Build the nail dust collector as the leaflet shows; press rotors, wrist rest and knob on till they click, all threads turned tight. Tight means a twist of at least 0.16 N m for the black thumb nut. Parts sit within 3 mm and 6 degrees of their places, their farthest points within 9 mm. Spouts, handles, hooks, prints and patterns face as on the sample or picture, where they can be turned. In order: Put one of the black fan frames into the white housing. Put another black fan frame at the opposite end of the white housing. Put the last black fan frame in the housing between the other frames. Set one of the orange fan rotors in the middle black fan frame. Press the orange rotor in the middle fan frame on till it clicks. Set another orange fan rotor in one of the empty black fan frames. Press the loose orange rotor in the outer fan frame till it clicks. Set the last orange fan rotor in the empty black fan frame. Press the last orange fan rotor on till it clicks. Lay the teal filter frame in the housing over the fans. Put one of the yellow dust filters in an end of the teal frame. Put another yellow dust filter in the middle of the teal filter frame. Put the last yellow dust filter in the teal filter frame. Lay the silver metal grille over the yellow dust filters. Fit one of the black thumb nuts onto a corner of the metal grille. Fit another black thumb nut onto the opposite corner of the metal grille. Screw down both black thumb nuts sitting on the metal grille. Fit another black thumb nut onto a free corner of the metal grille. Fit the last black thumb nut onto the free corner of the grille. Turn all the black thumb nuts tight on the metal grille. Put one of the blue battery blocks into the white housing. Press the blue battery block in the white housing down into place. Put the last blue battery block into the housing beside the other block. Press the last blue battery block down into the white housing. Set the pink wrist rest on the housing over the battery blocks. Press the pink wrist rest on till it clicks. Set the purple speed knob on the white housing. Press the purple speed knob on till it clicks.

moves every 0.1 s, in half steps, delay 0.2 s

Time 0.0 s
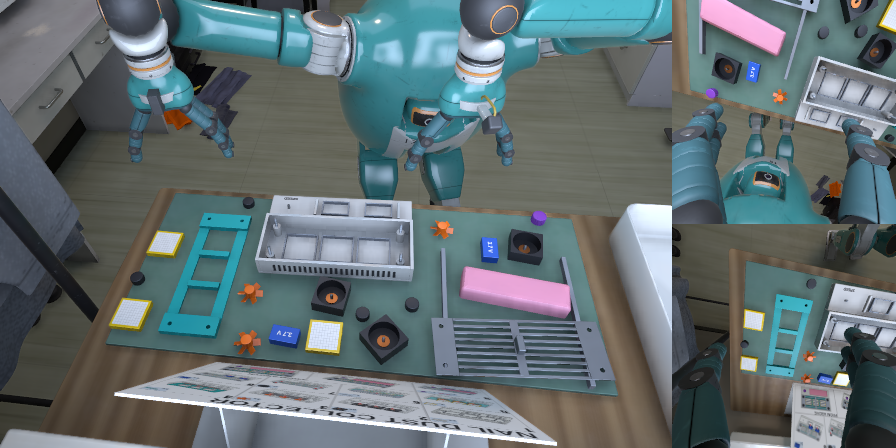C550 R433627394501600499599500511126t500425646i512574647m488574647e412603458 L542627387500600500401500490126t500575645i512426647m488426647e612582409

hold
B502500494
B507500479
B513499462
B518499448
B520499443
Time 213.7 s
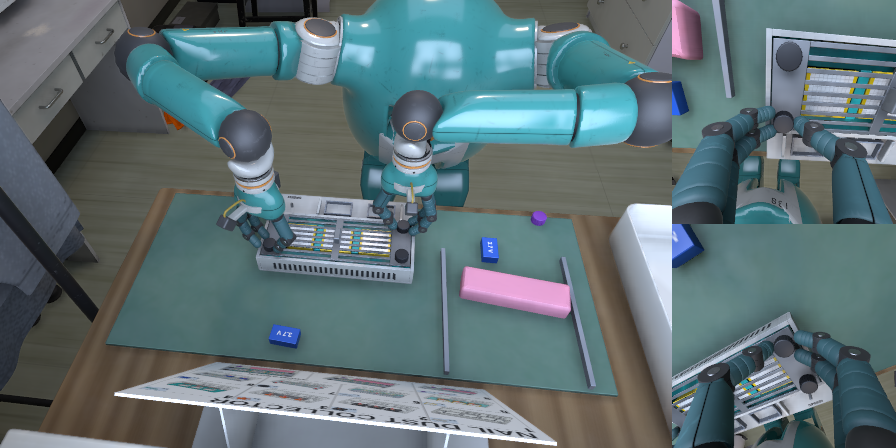C550 R464665376501600499418501558020t500480645i512518646m488518646e414608432 L524665386499600500401499512018t500518646i512483647m488484647e598600376

R500500500500538500500t500516494i500490496m500489496 L503500500500538500500t500475487i500515493m500518492
R500498500500536500500t500527488i500481492m500481492 L503498500500536500500i500515494
R500498500500522500500t500530484i500479490m500478489 L504498499500524500500i500515494
Ri500482492
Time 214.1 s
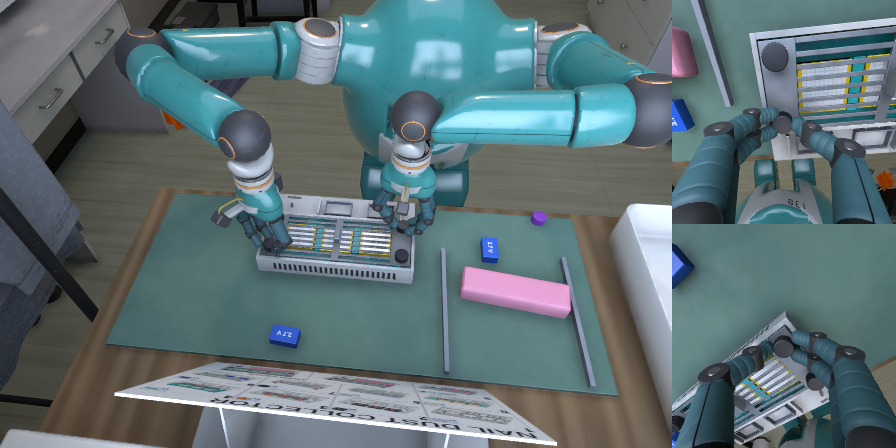C550 R464665376501600499434501575014t500482645i512513645m488514646e414608432 L524665386499600500406499534012t500515645i512487645m488487645e598601376

Rt500528485m500478490
Rt500527486
hold
R500498500500504500500 L501498501500506500500
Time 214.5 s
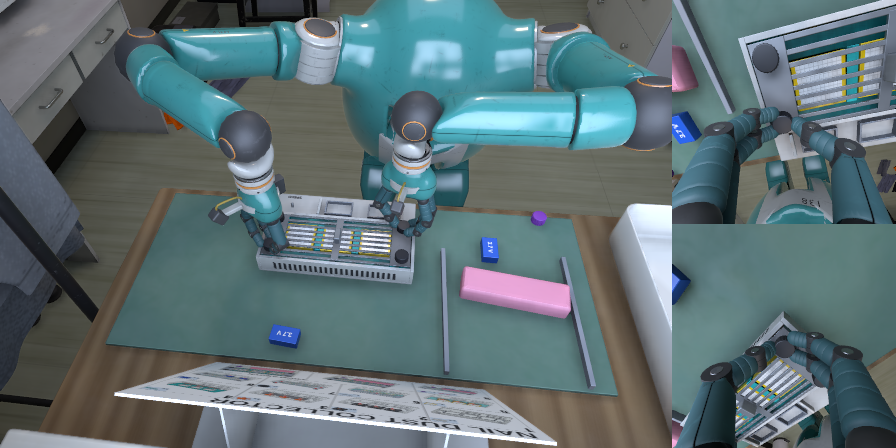C550 R464665376501600499439501579011t500484644i512512645m488513646e414608432 L524665386499600500409499540011t500515645i512487645m488487645e598601376

R500498500500532500500t500526487i500483493m500479490 L501498501500534500500
R499498499500562500500 L501498501500566500500
R499498499500576500500t500524488m500480491 L501498501500580500500t500477489m500516494
R500498500500574500500i500483493 L500498500499576499500e500510497
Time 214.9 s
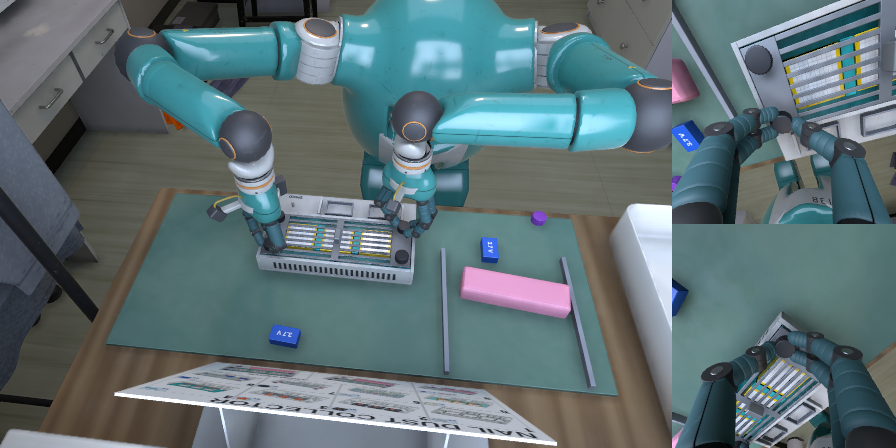C550 R464665376501600499460501592011t500485644i512512645m488513646e414608432 L524665386499600500421499561012t500515645i512486645m488487645e599603375

R500498500500546500500t500523489i500484493m500480491 L500498500500548500500
R500498500500516500500t500522489m500481491 Lt500478489m500514494
Lt500479490m500513494
Rm500481492 L499500499t500480491i500516494m500512495
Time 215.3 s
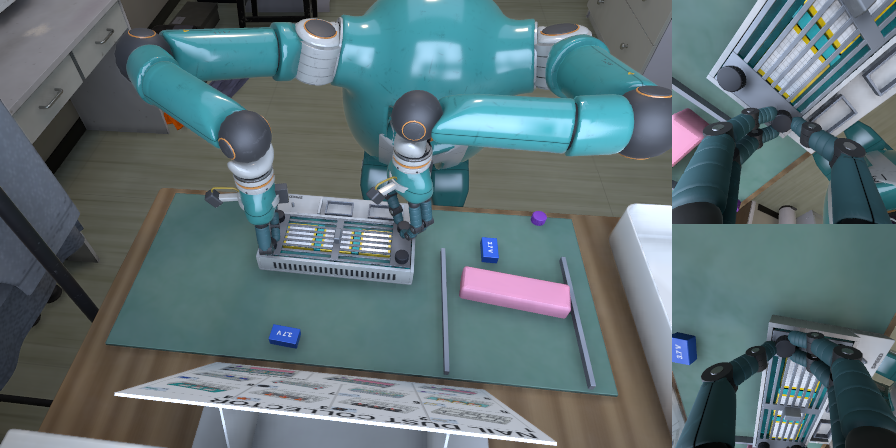C550 R464665376501600499495501600011t500484644i512513645m488514646e414608432 L524665386500600500447500585012t500515645i512485646m488488646e599605375

Rt500522490i500485494 Lt500481491i500515494
Rt500521490m500482492 Lm500511495
R500498500 Lt500481492
Lt500482492
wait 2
R500496500500534500500t500520491i500486494m500483492e500492503 L499500499500534500500
R500496500500566500500 L499500499500568500500
R500498500500578500500 L497500500499578501500m500509496
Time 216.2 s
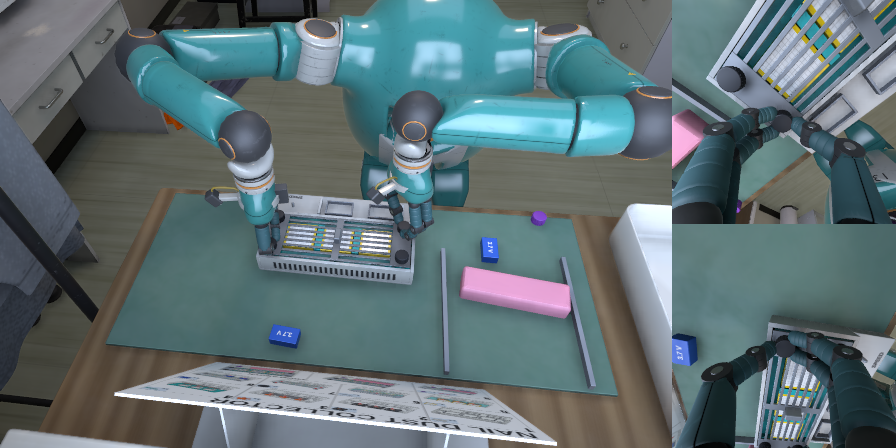C550 R464665376501600499498501600012t500484644i512513645m488514646e414607432 L524665386500600500450500587012t500515645i512485646m488488645e599605375

R501498499500572500500t500519491i500487494 L497498500499574501500
R501498499499544499500m500483493 L496498498501548501500
R501496499499516499500m500484493 Li500518493m500505498
hold
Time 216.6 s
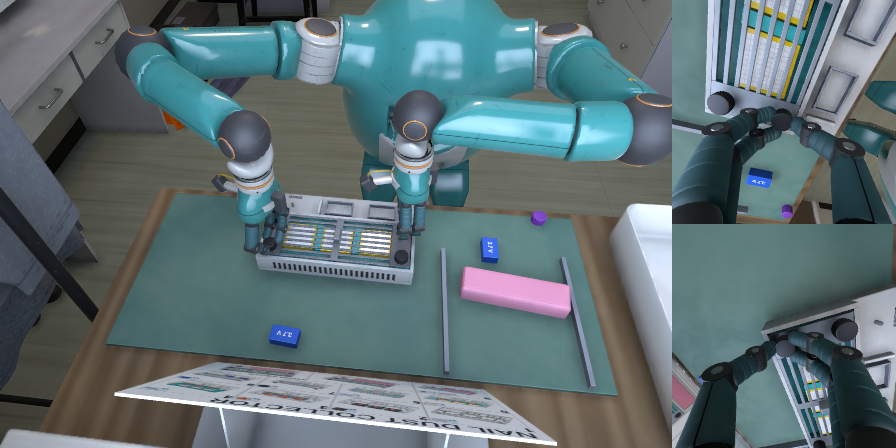C550 R463665376501600500549500587012t500484645i512513645m488513646e414607433 L525665386500600500501500600011t500515645i512483646m488491644e599608374

Li500517494m500504499
R504498499500504500500 Lt500483493i500516494
R504498499500532500500 Lt500484493m500503499
R504496499500560500500e501490501
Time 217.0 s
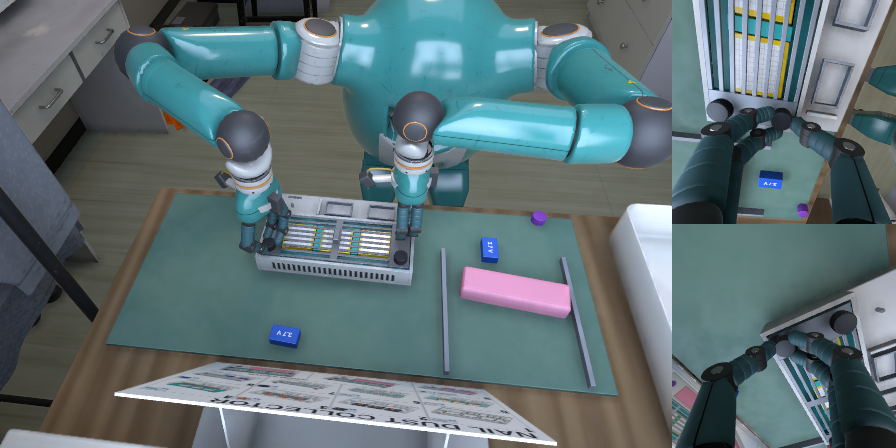C550 R463665376501600499553500585012t500484645i512513645m488513646e414607433 L525665386500600500505500600010t500514645i512483646m488491645e599608374

R504496499500574500500 Lt500486494i500515495
R504496499499572499500 Lt500487495i500514495m500503498
R504498499499546499500 Lt500488495
Lm500503499
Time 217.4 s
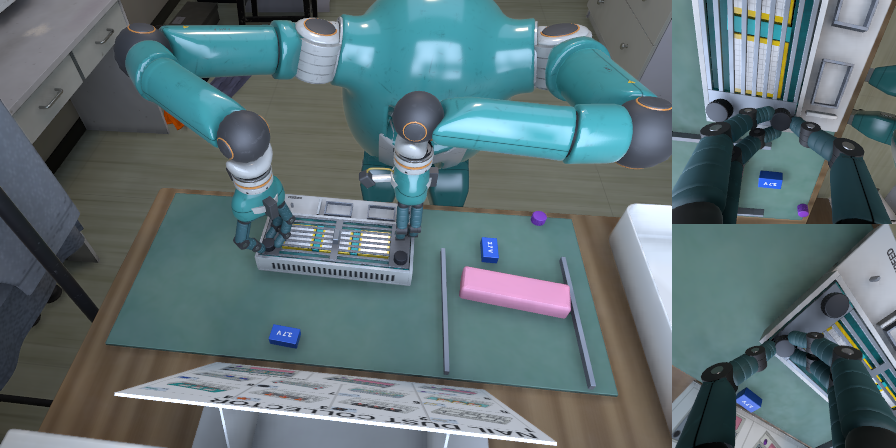C550 R463665376500600499585500553012t500484645i512512645m488513646e414606433 L525665386500600500505500600011t500514645i512482646m488490646e599608374

Rt500521491m500483493 Lt500489496m500503499
Li500515495
R504496502500504500500
R503496500500532500500 Lt500490496i500513496m500503499
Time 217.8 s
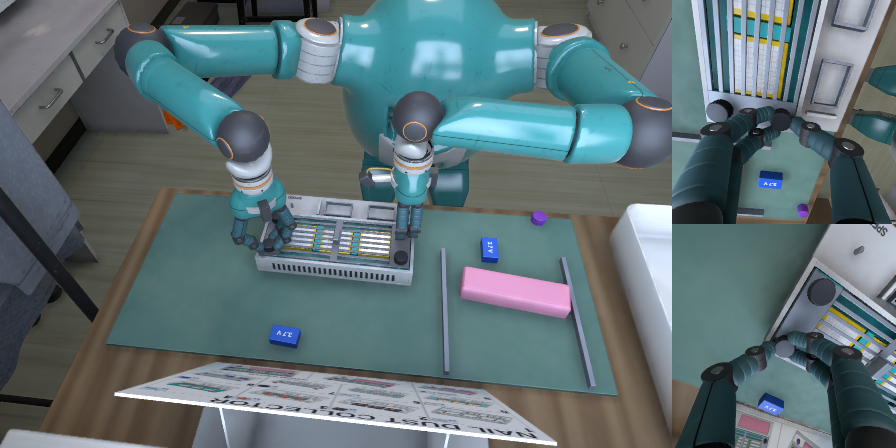C550 R463665376501600499591500541012t500483645i512512645m488513646e414606433 L525665386500600500505500600012t500515645i512482646m488489646e599608374

R503498500500562500500t500520490i500489495m500485493 Li500512496m500502499
R503498500500574500500 Lt500491496
R503496500500572500500t500518491i500490496m500486494 Lt500492497i500511496m500501499
R503496500500546500500t500518492
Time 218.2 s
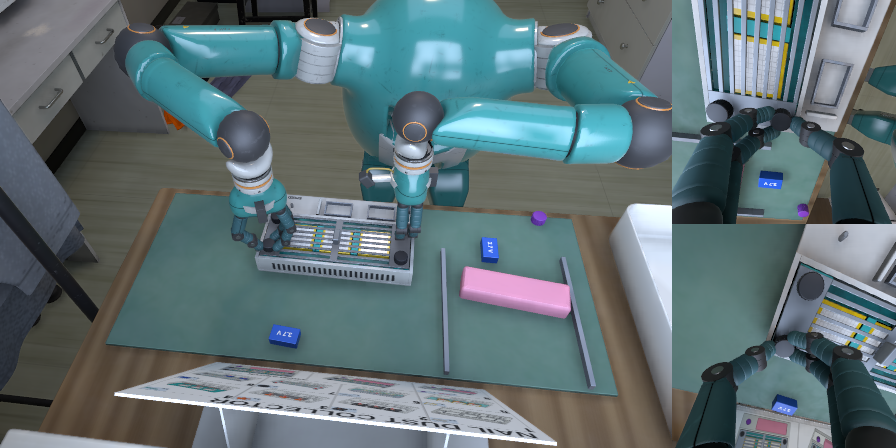C550 R463665376501600499599500510012t500483645i512512645m488513646e414606433 L525665386500600500505500600012t500515645i512482646m488489646e599608374

Li500512496
Rt500520491i500489496m500485493 Lt500491497i500515495m500503499
Lt500490496
Rt500515494i500492497m500489495
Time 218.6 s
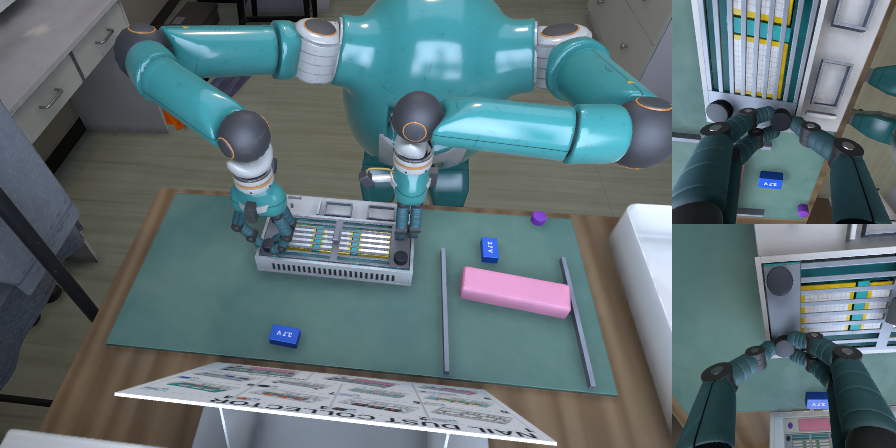C550 R463665376500600499598499482012t500483645i512512645m488513646e414606433 L525665386500600500505500600012t500515645i512482646m488488646e599608374

Rt500505498i500497499m500496499 Li500513495
Rt500499500i500501500m500501500 Lt500491496i500512496m500502499
Rt500498500i500502500m500502500 Lt500491497
Rt500498500i500503500m500503500 Lt500492497
Rt500497500i500504500m500504500 Li500513495
Rt500494499i500509500m500509500 Li500512496m500501499
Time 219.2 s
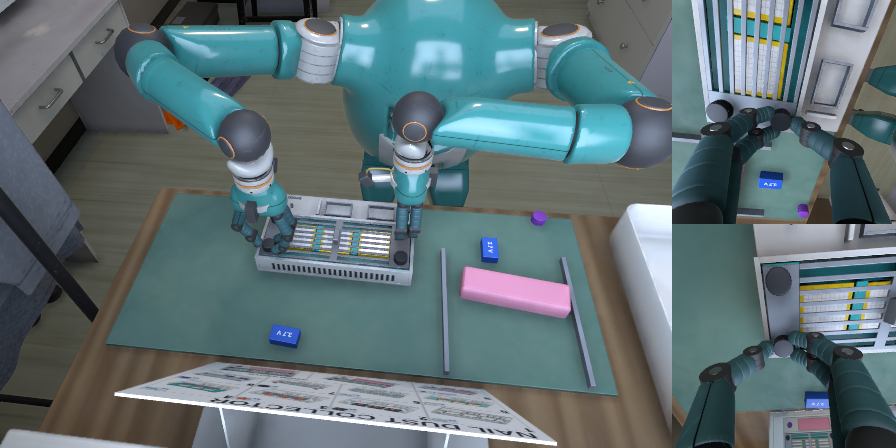C550 R463665376501600499598499483017t500480646i512514646m488515646e414606433 L525665386500600500505500600012t500515645i512482646m488489646e599608374

Rt500493499i500509501
R500502500t500497500
hold
R500500500500498500500 Lt500491496i500514494m500503499
